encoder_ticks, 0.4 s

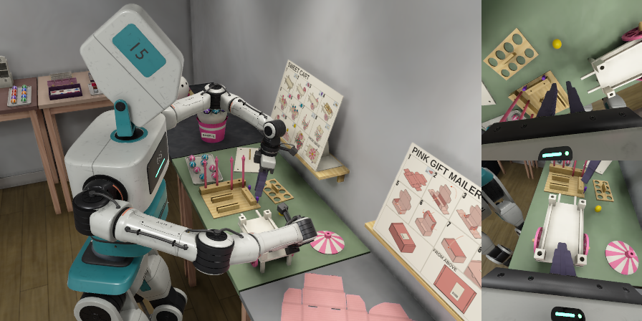R joints 85 16 -104 63 -45 65 -86, 488 34 79, -29 58 -76, 89 46 0, 0. L joints 91 58 -96 100 98 -91 47, 419 298 107, -18 -4 -98, 10 -100 2, 24. Torso joints 368. Base. Camera 481 -1050 1054, -8 85 -52, 99 10 1
3011,2236,862,2761,1537,2788,1065,0,3078,2705,951,3182,3164,1018,2582,24,368,0,0,2048

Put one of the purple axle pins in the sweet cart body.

3008,2232,859,2757,1533,2786,1065,0,3045,2742,942,3073,3191,1013,2602,24,367,0,0,2048
